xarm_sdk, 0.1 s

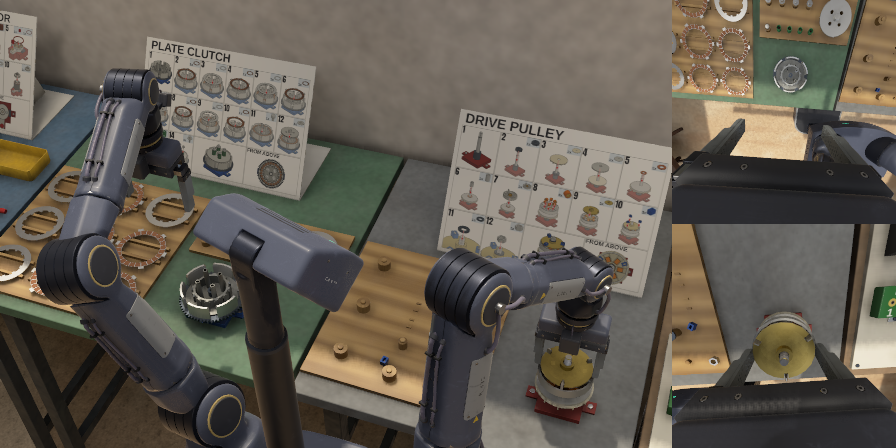R 389 -327 113, 0 0 -100, 2 -100 0, 88. L 323 391 357, 0 0 -100, 0 -100 0, 110. Base. Camera -654 -397 1432, 65 30 -70, 37 -93 -6
right.set_servo_cartesian([388.6, -327.4, 112.9, -179.9, 0.1, 0.9])
right.set_gripper_position(678)
left.set_servo_cartesian([322.8, 390.9, 356.6, 180.0, 0.1, 0.0])
left.set_gripper_position(850)
base.move(0.0, 0.0, 0.0)

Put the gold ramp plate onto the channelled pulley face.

right.set_servo_cartesian([388.3, -327.9, 110.0, -179.8, 0.0, 0.8])
right.set_gripper_position(603)
base.move(0.0, 0.1, 0.0)
